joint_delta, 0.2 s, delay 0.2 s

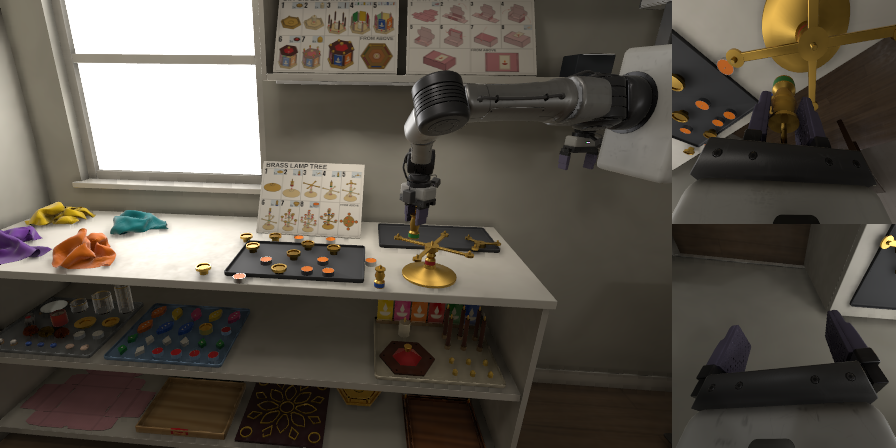R joints 75 40 -82 116 79 -94 75, 453 -149 306, 0 0 -100, 1 100 0, 94. L joints 72 96 -105 117 75 -60 140, 297 520 195, 1 0 -100, -91 -42 -1, 31. Torso joints 580. Base. Camera -707 966 570, 92 -19 -35, -19 -98 1

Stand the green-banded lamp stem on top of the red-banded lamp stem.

R500499500500500500500500 L480485497573443494649489 B500500500
